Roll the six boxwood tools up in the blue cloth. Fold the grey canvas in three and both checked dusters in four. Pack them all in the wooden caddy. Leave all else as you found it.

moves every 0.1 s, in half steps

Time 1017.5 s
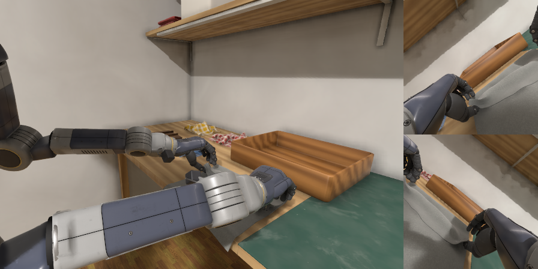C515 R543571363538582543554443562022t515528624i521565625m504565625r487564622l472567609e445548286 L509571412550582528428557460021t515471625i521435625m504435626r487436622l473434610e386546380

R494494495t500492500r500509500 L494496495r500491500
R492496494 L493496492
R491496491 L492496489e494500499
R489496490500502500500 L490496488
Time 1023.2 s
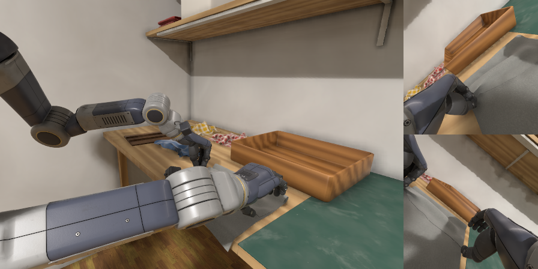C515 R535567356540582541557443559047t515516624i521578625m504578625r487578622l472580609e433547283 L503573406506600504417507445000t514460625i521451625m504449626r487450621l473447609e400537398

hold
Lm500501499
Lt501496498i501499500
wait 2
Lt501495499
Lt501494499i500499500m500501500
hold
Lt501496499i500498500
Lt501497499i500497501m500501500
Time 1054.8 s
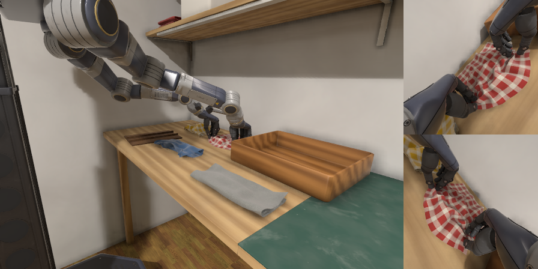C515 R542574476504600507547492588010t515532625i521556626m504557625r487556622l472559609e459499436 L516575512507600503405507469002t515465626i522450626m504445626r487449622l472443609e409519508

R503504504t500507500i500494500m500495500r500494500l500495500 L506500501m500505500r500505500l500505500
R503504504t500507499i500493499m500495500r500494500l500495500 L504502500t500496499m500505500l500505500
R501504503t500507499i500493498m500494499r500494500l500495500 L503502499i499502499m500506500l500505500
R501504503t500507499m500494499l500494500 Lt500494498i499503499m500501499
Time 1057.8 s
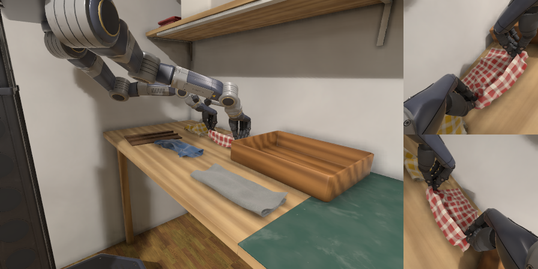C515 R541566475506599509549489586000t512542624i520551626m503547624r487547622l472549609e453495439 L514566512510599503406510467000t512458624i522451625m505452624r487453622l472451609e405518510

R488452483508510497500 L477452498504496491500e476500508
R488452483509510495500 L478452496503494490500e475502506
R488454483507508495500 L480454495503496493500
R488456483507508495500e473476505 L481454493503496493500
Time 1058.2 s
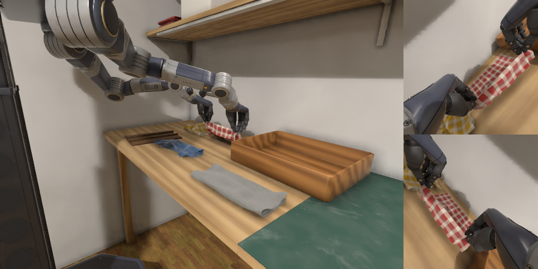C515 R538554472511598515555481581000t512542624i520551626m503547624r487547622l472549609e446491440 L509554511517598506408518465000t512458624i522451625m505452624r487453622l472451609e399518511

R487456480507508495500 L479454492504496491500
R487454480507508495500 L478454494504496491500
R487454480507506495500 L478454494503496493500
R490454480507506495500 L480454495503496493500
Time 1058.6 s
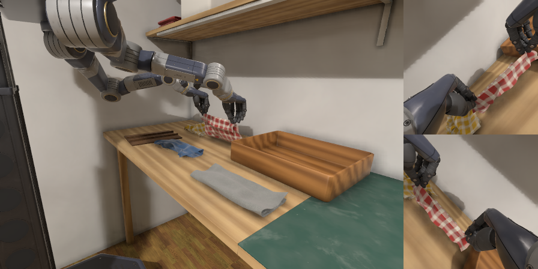C515 R534544469515597521559474577000t513542624i520552626m503547624r487547622l472549609e439486440 L505544510523597509411525462000t513457624i522450625m505452625r487453622l472451609e394519512

R492454480507508495500e479478501 L482454496503496493500e486494506
R492456480505508494500 L482454496503496493500e488492507
R492456480505506494500 L482452496505498494500e490492506
R494454481505506494500 L482450496505498494500e492492507
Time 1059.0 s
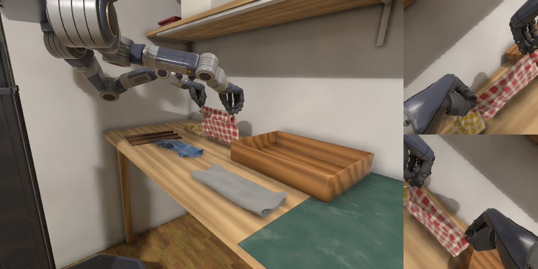C515 R532534467520595525561468573000t513542624i520552626m503547624r487547622l472549609e433482440 L502534508529595512413532461000t513457624i522450626m505451625r487453622l472451609e392518512

R494452481504506495500 L484448497505496494500e496490509
R494452481504506495500 L484448497505496494500e497488510
R495454482505506494500 L485448499503496493500
R495458482505506494500 L485450499503496495500
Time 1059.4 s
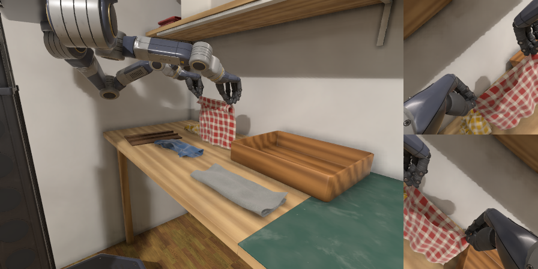C515 R529524465524593528562462569000t513542624i520552626m503547624r487547622l472549609e428477439 L499523507534593516416538460000t513457624i522450626m505451625r487453622l472451609e391516514

R497464483503506495500 L487460498504498495500
R502474483502506496500 L491468500
R504484487 L494480504503498499500
R506494487499502497500
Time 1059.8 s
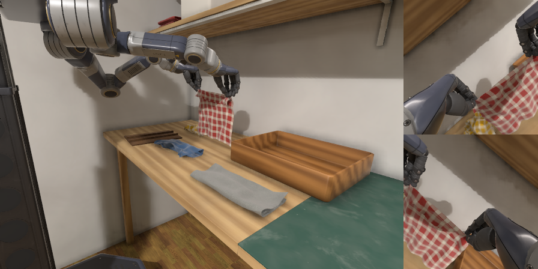C515 R528518464527591530563459566000t513542624i521552626m503547624r487547622l472549609e425475438 L498516506537591517418541460000t513457624i522450626m505451625r487453622l472451609e392515515

hold
hold
hold
hold
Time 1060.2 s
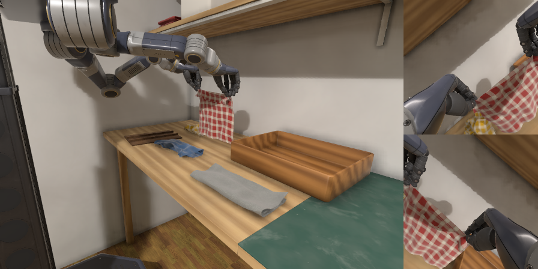C515 R528518464528591530563459566000t513542624i521552626m503547624r487547622l472549609e424475438 L498516506537591517418541460000t513457624i522450626m505451625r487453622l472451609e392515515

hold
hold
hold
hold
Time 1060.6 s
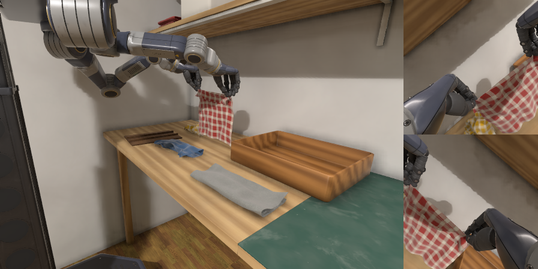C515 R528518464528591530563459566000t513542624i521552626m503547624r487547622l472549609e424475438 L498516506537591517418541460000t513457624i522450626m505451625r487453622l472451609e392515515

hold
hold
hold
hold
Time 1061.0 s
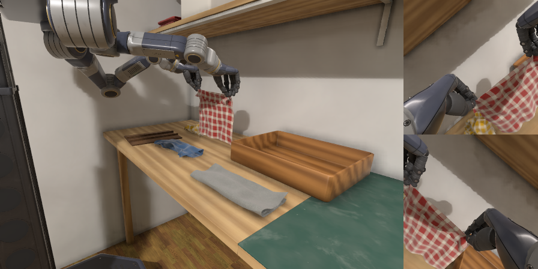C515 R528518464528591530563459566000t513542624i521552626m503547624r487547622l472549609e424475438 L498516506537591517418541460000t513457624i522450626m505451625r487453622l472451609e392515515

hold
hold
hold
hold
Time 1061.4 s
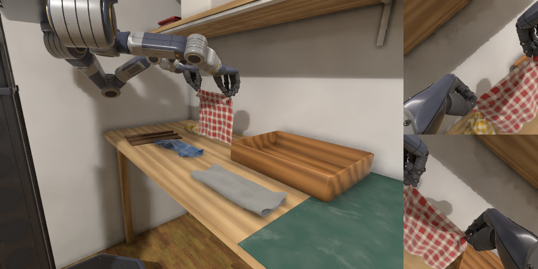C515 R528518464528591530563459566000t513542624i521552626m503547624r487547622l472549609e424475438 L498516506537591517418541460000t513457624i522450626m505451625r487453622l472451609e392515515

hold
hold
hold
hold
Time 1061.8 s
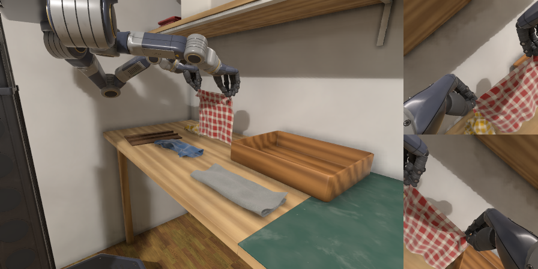C515 R528518464528591530563459566000t513542624i521552626m503547624r487547622l472549609e424475438 L498516506537591517418541460000t513457624i522450626m505451625r487453622l472451609e392515515

hold
hold
hold
hold
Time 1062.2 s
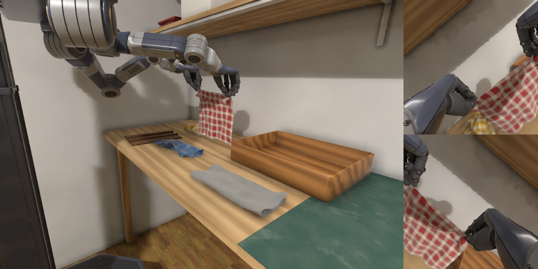C515 R528518464528591530563459566000t513542624i521552626m503547624r487547622l472549609e424475438 L498516506537591517418541460000t513457624i522450626m505451625r487453622l472451609e392515515

hold
hold
hold
hold
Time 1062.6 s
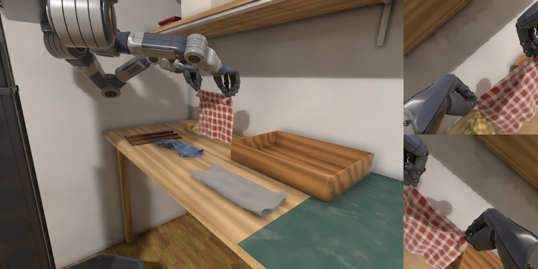C515 R528518464528591530563459566000t513542624i521552626m503547624r487547622l472549609e424475438 L498516506537591517418541460000t513457624i522450626m505451625r487453622l472451609e392515515

hold
hold
R503500493 L499498502
R502500496 L501498498
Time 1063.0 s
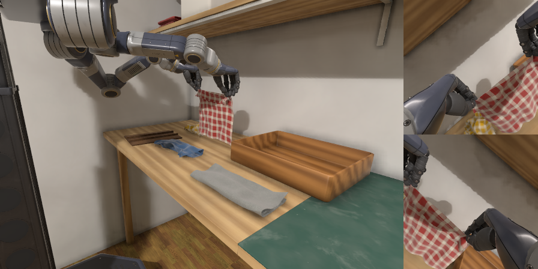C515 R528518464528591530563459566000t513542624i521552626m503547624r487547622l472549609e424475438 L498516506537591517418541460000t513457624i522450626m505451625r487453622l472451609e392515515

R501500498 L504498497
R500500500 L504500495
hold
hold
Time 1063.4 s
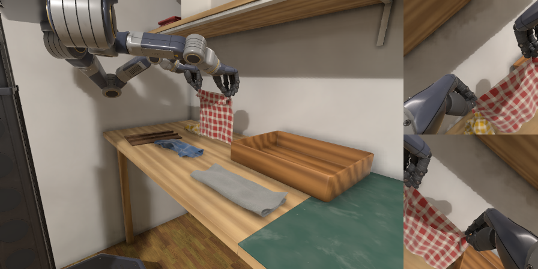C515 R528518465528591530563459566000t513542624i520552626m503547624r487547622l472549609e423475438 L498516505537591518418541460000t513457624i522450626m505452625r487453622l472451609e393515515

hold
hold
R502500496e504492502 L501498498
R509500504501500498500 L508498506501500498500
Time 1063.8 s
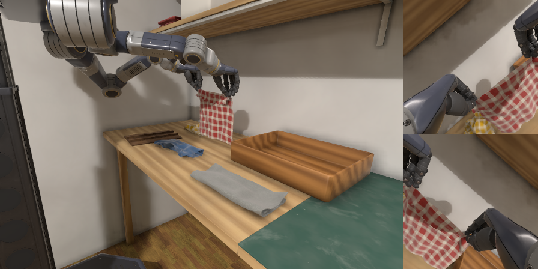C515 R528518465528591529563459566000t513542624i520552626m503547624r487547622l472549609e423475438 L499516505537591518418541460000t513457624i522450626m505452625r487453622l472451609e394514515

R519498516504500497500 L519496516503500495500e503494504
R527498522504500495500 L526496524503500495500
R532496526507500495500 L529496527503500493500
R533496527507500495500 L533494529503500493500
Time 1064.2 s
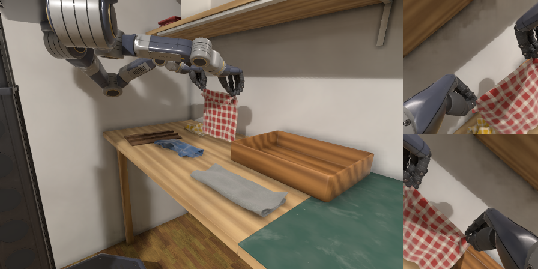C515 R533518470531589532562455565000t513542624i520552626m503547624r487547622l472549609e428477439 L504516511540590519420544460000t513457624i522450626m505452625r487453622l472451609e395514515

R534496530507500495500e532510507 L536494531503500493500
R536498531507500495500 L537494534504500491500
R538498532507500495500 L537496534504500491500
R537496529505502494500 L536496531506500492500e515492501
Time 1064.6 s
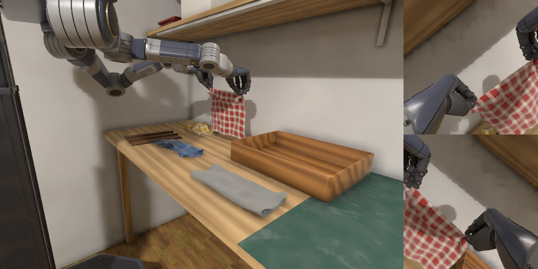C515 R543517479535586537560450562000t513542624i520552626m503547624r487547622l472549609e434480440 L513515519545586522423550462000t513457624i522450626m505452625r487453622l472451609e398513515

R536496526505502494500 L535496528505500494500
R534498526505500494500 L534498526503500493500
R537500525507500495500e537512502 L536498526503500493500
R539500526506500496500 L538498527503500493500
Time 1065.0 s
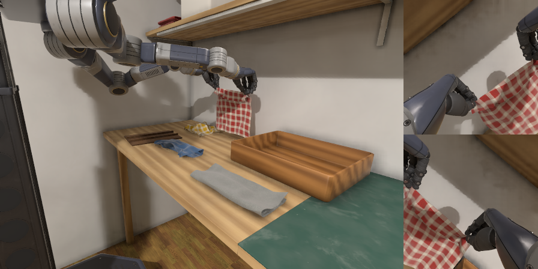C515 R551517485538584540558445560000t513542624i520552626m503547624r487547622l472549609e441482441 L521515526549584524425555463000t513457624i522450626m505452625r487453622l472451609e402511515

R541498526504500495500 L540498528503500493500
R541498526505500494500 L541498529503500493500
R541500526505500494500 L540498528503500495500
R538500523504500495500e544508497 L539498526503500495500e529480501
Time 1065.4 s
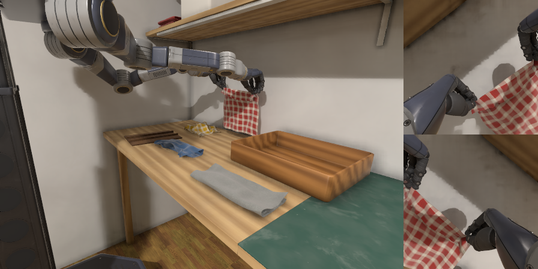C515 R560518492541581542556441559000t513542624i520552626m503547624r487547622l472549609e450485441 L530515532552581525427558464000t513457624i522450626m505452625r487453622l472451609e407510514

R534500521504500495500e542504496 L536498522503500495500e528484498
R531498519 L531498519503500495500e525490494
R526500515504500497500 L525498517
R518500509 L517498511502500496500
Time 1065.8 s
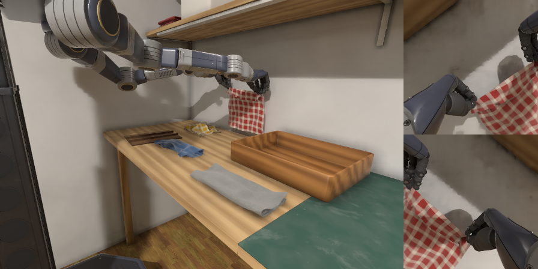C515 R566518496542579544555439557000t513542624i520552626m503547624r487547622l472549609e457486440 L537515536554580526428560465000t513457624i522450626m505452625r487453622l472451609e413506514

R509502504 L508500506
R503506499 L502506501
R498514495500500500500 L495512496500500500500
R493526492497500501500 L493524492498500504500
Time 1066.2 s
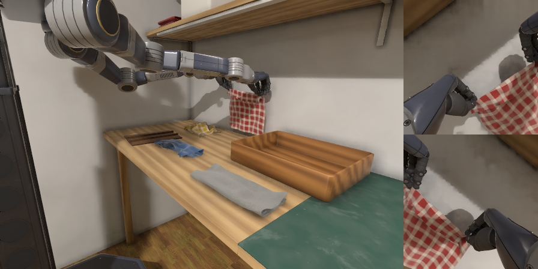C515 R567520497542579544555439557000t513542624i520552626m503547624r487547622l472549609e459487439 L538517537555579527429561465000t513457624i522450626m505452625r487453622l472451609e413507513

R491530491496500503500 L491528491
R495518493 L494518495499500502500
hold
R497498496
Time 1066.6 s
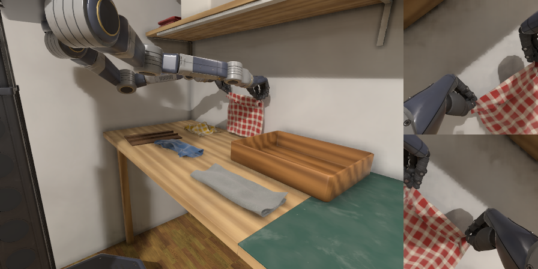C515 R566524496541581543556441558000t513542624i520552626m503547624r487547622l472549609e458490439 L537521537554580526428560464000t513457624i522450626m505452625r487453622l472451609e412509512

L497498496
hold
hold
R495514493499500502500 L494514495498500504500
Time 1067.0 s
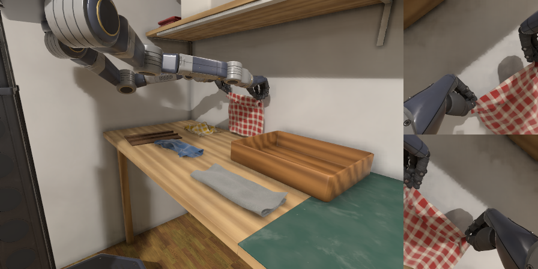C515 R566524496541581543556441558000t513542624i520552626m503547624r487547622l472549609e458490439 L536521536553581526428559464000t513457624i522450626m505452625r487453622l472451609e412509512

R490528488496500503500 L489528490497500505500
R485532486496500505500 L484532488499500506500
R483528485496500505500e491502500 L481528484499500506500
R479528483496500505500 L477526482497500505500
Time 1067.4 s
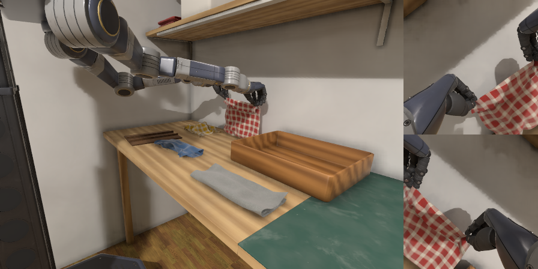C515 R562532494538583540558445560000t513542624i520552626m503547624r487547622l472549609e456492439 L533529534549583524425555463000t513457624i522450626m505452625r487453622l472451609e410513511

R476526481495500506500 L476528481497500507500
R476526477495500506500 L473528478497500507500e482510500
R474526476493500505500 L469526476497500507500
R469528476493500505500 L468526475497500507500
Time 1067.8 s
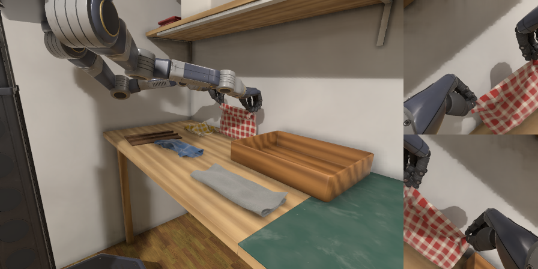C515 R557537490535586537560449562000t513543623i520552626m503547624r487547622l472549609e451493439 L528534530546586522423551462000t513457624i522450626m505452625r487453622l472451609e406516511

R470526474495500506500 L468526475497500507500
R470526474495500506500e479496501 L467528473496500509500
R468526475492500507500e479496501 L467528473496500509500
R470524474492500507500e482500500 L468528475496500509500
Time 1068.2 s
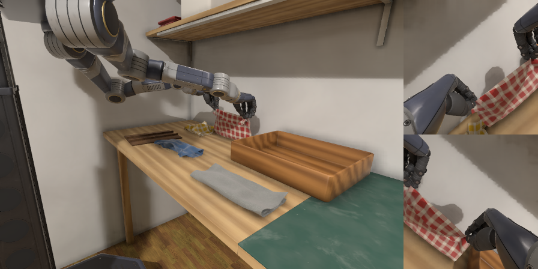C515 R549544484530590532562456565000t513543623i520552626m503547624r487547622l472549609e445494439 L519542524540590519420544460000t513457624i522450626m505452625r487453622l472451609e400520509

R470526474492500507500e485500499 L468528475496500509500
R471526477492500507500e485498499 L467530473495502511500
R469526476492500507500e485498499 L464532474495500511500
R468528474491500509500e487496500 L463534471496500513500
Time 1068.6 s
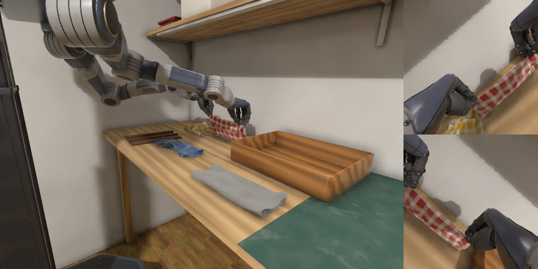C515 R542550479525593526564464567000t513543623i520552626m503547624r487547622l472549609e441494439 L511549518533593516416536459000t513457624i522450626m505451625r487453622l472451609e396524508

R467528473490500511500e488494501 L461534470496500513500
R467530473488500510500e487494500 L459536469494500513500
R467530473488500510500e487494500 L459536469493500514500
R468528474490500511500e493492501 L461534470493500514500
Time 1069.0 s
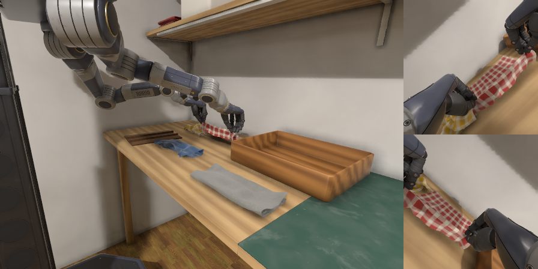C515 R535557474519596519567473569000t513543623i520552626m503547624r487547622l472549609e437493439 L503556512524596512414527458000t513457624i522450626m505451625r487453622l472451609e391527505

R470526474490500511500 L463534471494500513500
R471524477489500508500 L466530474494500513500
R475520479490500506500 L469528476495500511500e487504498
R480516481493500505500 L476522481496500509500e491502500
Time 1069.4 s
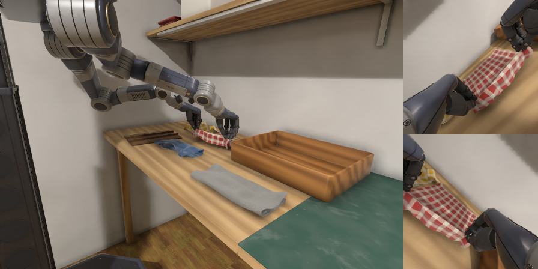C515 R529562469512598512568483571000t513543623i520553626m503547624r487547622l472549609e434492439 L496564507516598507412518456000t513457623i522450626m505451625r487453622l472451609e387530503

R486512487495500506500 L481516484498500508500
R494506490
L497502496
hold
L498498499
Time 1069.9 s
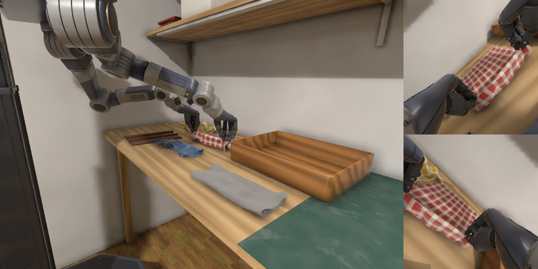C515 R527564468509599510569486571000t513543623i520553626m503547624r487547622l472549609e434491439 L493566505512599506411514456000t513456623i522450626m505451625r487453622l472451609e386530503

hold
hold
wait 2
R508508502496500503500 L507506503497500505500
R513516506493500505500 L515514510496500509500
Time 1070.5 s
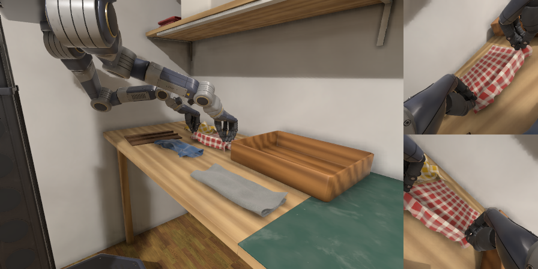C515 R527566468508599508569489572000t513543623i520553626m503547624r487547622l472549609e435491439 L494567505510599505411511456000t513456623i522450626m505451625r487453622l472451609e387530503

R518520509492500507500 L520518514496500509500
R519524511494500508500 L520520514496500509500
R517526511496500505500e538500503 L519520511497500507500
R518526509496500503500 L517520511
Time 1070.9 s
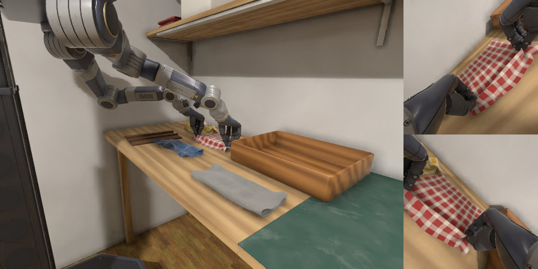C515 R531571471503600503569496572000t513543623i520553626m503547624r487547622l472549609e442490440 L498572508504600502410504456000t513456623i522450626m505451625r487453622l472451609e394527505

R516522508 L512518508499500502500
R511518505 L508514506
R503510499 L500508500
R495504491 L494504495
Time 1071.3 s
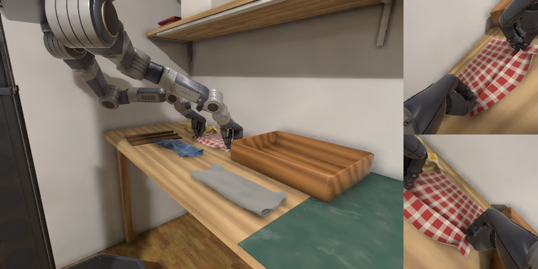C515 R532575472503600503569496572000t513543623i520553626m503547624r487547622l472549609e446492440 L499574509503600501410504456000t513456623i522449626m505451625r487453622l472451609e395527505

R488500488 L487502489
R484500483 L482502487e487502498
R480502481 L480502486
R480502481 L478502485
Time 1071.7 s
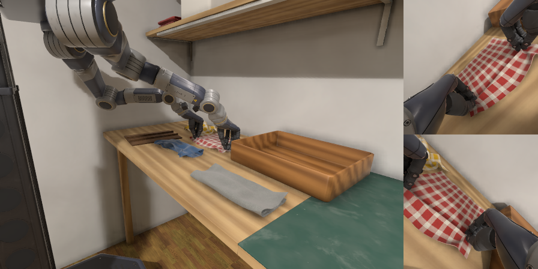C515 R529575469503600503569496572000t513543623i520553626m503547624r487547622l472549609e442493439 L496574507504600502410504456000t513456623i522449626m505451625r487453622l472451609e392528504

R483500485 L482502487
R486502487 L487502489
R494502490 L492502494
hold
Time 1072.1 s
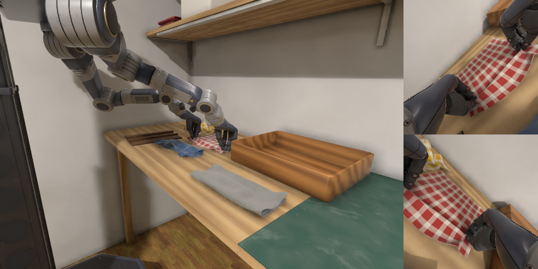C515 R526575468503600503569496572000t513543623i520553626m503547624r487547622l472549609e439493439 L494575505504600501410504456000t513456623i522449626m505451625r487453622l472451609e390529503

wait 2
R498502495t505522490i499482493m501496498l500501500 L496502498t505477489i497517492m500505497r500499500l500499500
Rt504512495i500490496m501501499r500503500l500504500 L496502498501500498500t503488495i498509496m500501498r500496500l500497500
Rt502496500i501503499m500510501r500510500l499512501 Lt502505500i499495500m499492501r500490500l500490500
R500504496t502491501i501508500r500509500l500510500 L498502499t501510501i499492500m500489502r500492500l500488501
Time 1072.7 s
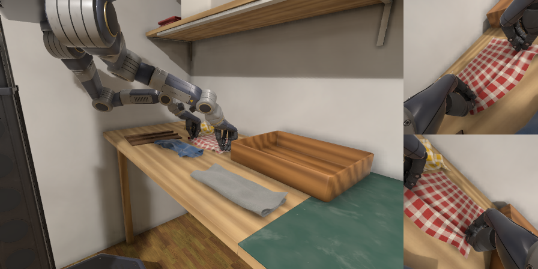C515 R526575467503600503569496572000t514542623i521554627m504551624r487553622l472556610e439493439 L493575505504600502410505456000t514457623i522446626m504448624r487447622l472445609e389530503

Rt502490501i500510500m500510501r500507500 L498502499t502512501i499490499m500490501r500493500l500491500
Rt502489502i499508499m501511502r500505500l501504499 Lt502511501m500490501r500494500l500495500
Rt501490502i499504498m501511502 Lt501509501i499496499m500491501
Rt501488502i500502499m501512502r500505500l500505500 Lt501509501i500498500m500491501r500495500l500496500
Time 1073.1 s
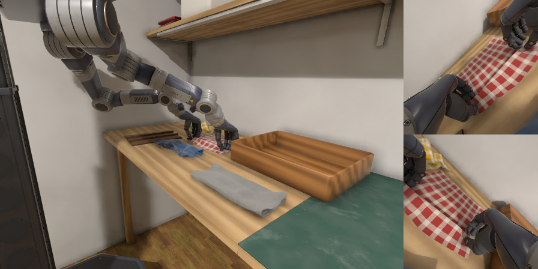C515 R526575467503600503569496572012t515535624i521563625m505562625r487560622l473562609e439494439 L493575505504600502410505456015t515467624i521438625m504437625r487440622l472438609e389530503

Rt501489501i501500500m500509501r500504500 Lt501508501m500496500
Rt500486501i500502501m500508500r500506500l500505500 Lt501510501i500497500m500498500r500495500l500495500
R496504498t500488501m499500500r500504500 Lt500509501i500497500
Rt500487501i500505500m499499500r500505500l500505500 L498500495499500502500t500511500i500495500m500498500r500495500l500495500
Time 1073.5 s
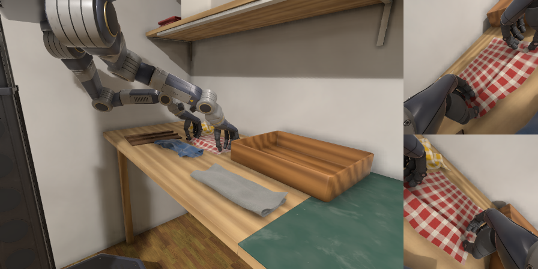C515 R526575467503600503569496572026t516526624i521565625m504569626r487566622l473567609e439493439 L493575505504600502410504456025t516474624i521435625m504434625r487435622l472432609e389530503

Rt500489501 Lt500509500
R497504496t500487500i500505500m500502499r500505500l500505500 Lt500510500i500495500m500495500r500495500l500495500
Rl500504500
R497504496499500502500t499488500i500505500m500505500r500505500l500505500 L499500497499500502500t499508500i500495500m500495500r500494500l500495500
